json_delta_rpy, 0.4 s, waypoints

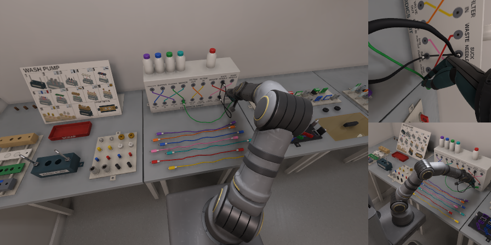R 578 -226 107, 17 -47 -87, 93 36 -1, 0, tips 12 30 106, 14 45 106, 6 37 57. Base. Head -10 51. Camera 15 145 675, 62 -11 -78, -17 -98 0

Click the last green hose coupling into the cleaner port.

{"arm": {"position": {"x": -2.8, "y": 79.0, "z": 39.1}, "rotation": {"roll": -0.5, "pitch": 3.4, "yaw": 13.2}, "thumb": {"thumb_x": 0.6, "thumb_y": 8.3, "thumb_z": -2.2}, "index": {"index_x": 0.8, "index_y": -6.8, "index_z": -1.7}, "middle": {"middle_x": 0.0, "middle_y": 0.0, "middle_z": 0.1}}, "base": {"forward": 0.2, "left": 0.0, "turn_left": 0.0}}
